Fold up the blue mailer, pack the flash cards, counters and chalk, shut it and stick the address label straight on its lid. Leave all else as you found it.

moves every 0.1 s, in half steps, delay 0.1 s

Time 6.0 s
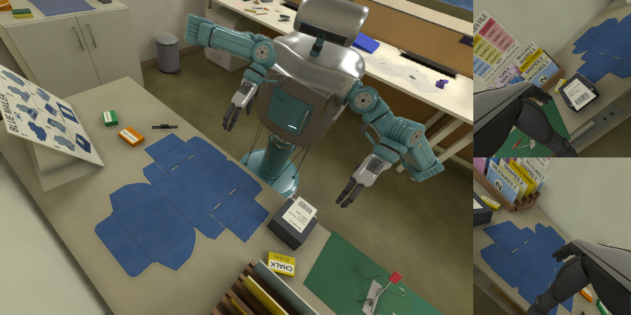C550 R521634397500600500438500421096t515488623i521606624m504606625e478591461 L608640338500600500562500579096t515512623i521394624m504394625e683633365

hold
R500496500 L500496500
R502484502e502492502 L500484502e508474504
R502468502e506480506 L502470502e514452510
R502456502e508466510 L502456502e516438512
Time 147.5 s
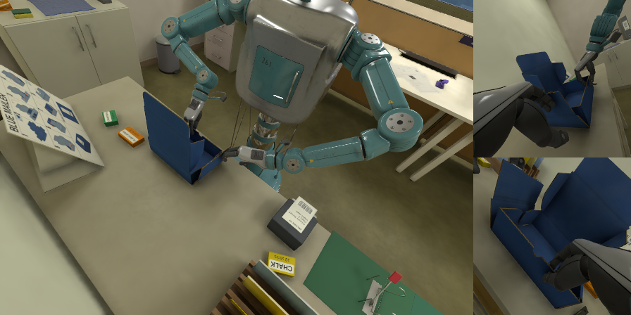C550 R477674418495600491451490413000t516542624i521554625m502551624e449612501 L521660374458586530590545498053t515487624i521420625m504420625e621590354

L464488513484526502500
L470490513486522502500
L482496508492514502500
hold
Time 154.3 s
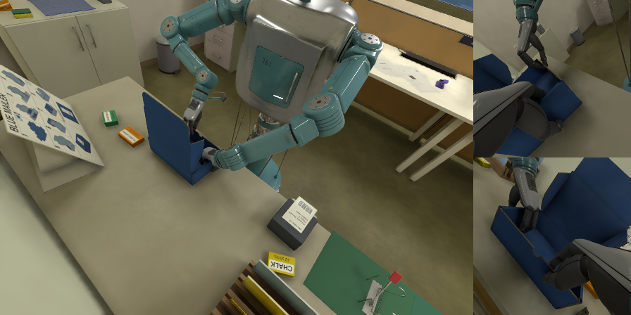C550 R477674417495600492452490413000t517542624i521554625m502551624e448612501 L500683378494600505572508431023t516466622i521427625m504428625e574594366

L500498498504500504500t501485495i499514497m500507498
L498498500t502484495i499515497m500507498
L496500500498500498500t502483494i500514497m500507498
L496502502492500490500t502482493i500514496e484490504
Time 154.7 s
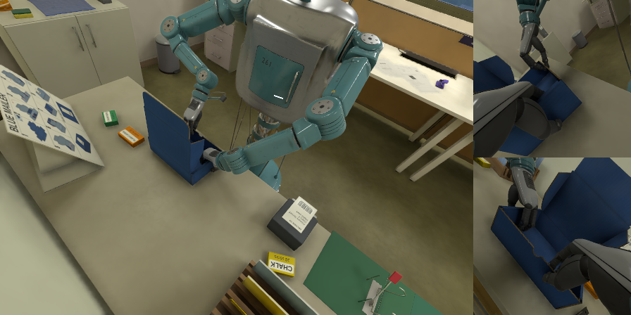C550 R477674417495600492452490413000t517542624i521554625m502551624e448612501 L500683378491599507572511432017t516464622i521431625m504431624e576596365

L494504504486500482500t502480492i500514496m500506498
L494506506486500482500t503479492e472486513
L494508504490500486500t503478491i499513496
L496508504494500492500t503477490i499513496m500504500
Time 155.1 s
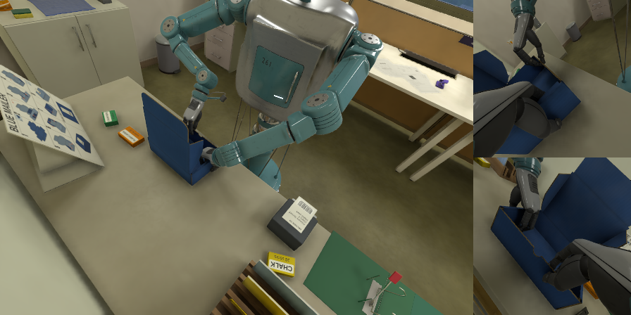C550 R477674417495600492451490413000t517542624i521554625m502551624e448612501 L500683378501600498573498432012t516462622i521436624m504435623e572593367

Lt503476489i499513496m500504500
Lt504475489i500513496
Lt504474488i500513496m500504499
Lt504476489i500512496m500503499
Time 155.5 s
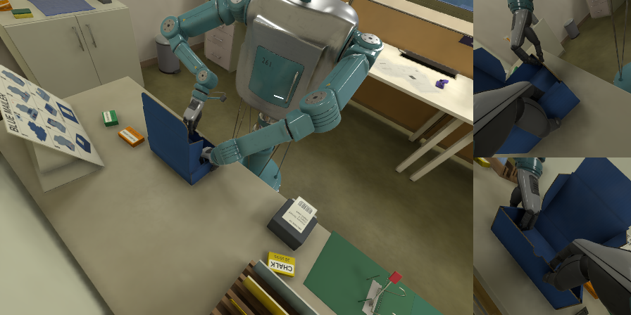C550 R477674417495600492451490413000t516542624i521554625m502551624e448612501 L500683377504600496573495432007t515460622i521439623m504438623e570592368

L496504506502500502500t501491497i499504499m500501500
L494500506504498504500t500503500i499498500m500499500
L494498508506496504500t500504500i499497500m500498500e512512494
L494496506504496504500t500503500i500496500m500497500e516512494
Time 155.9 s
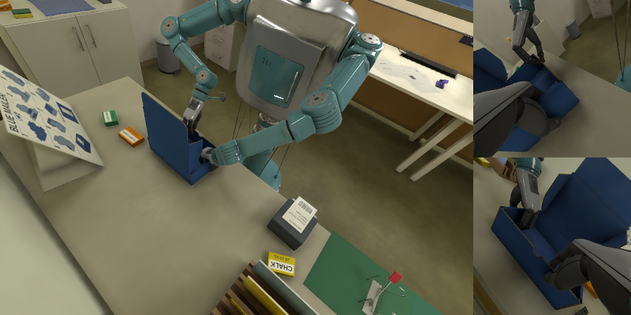C550 R476674417495600492451490413000t516542624i521554625m502551624e448612501 L500683378502600498574497432009t515462622i520439623m504438623e571593367

L494498506504498504500t500501499m500497500
L490498508i501500500m500499500
L490500508t501497499i500502500
L494502504i500503500m500501500
